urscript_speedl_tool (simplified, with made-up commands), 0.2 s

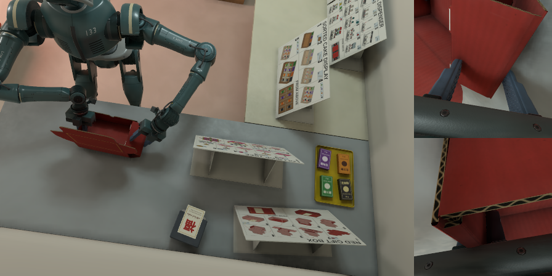R -459 1292 489, -10 87 -49, 98 0 -19, 9. L -200 1241 443, -66 71 -25, 75 64 -14, 58. Base. Camera 1313, 7 93 35, 100 -8 0

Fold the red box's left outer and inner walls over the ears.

right: speedl(in_tool([0.000, 0.000, 0.000, 0.00, 0.00, 0.00]), a=5)
right: rq_move(235)
left: speedl(in_tool([-0.002, -0.067, 0.025, -0.17, -0.15, 0.10]), a=5)
left: rq_move(130)
set_base([0.000, 0.000, 0.00])
